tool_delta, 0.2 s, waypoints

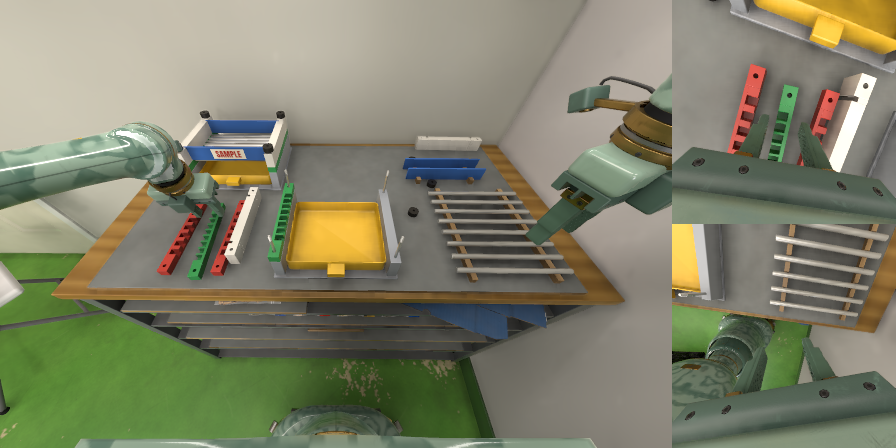R 300 238 192, 0 100 0, 94 0 35, 50. L -310 399 373, -2 96 26, 100 0 7, 42. Base. Head 0 50. Camera 456, 0 77 64, 100 0 0

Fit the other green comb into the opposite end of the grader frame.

R500500500 L494500522 B500500500
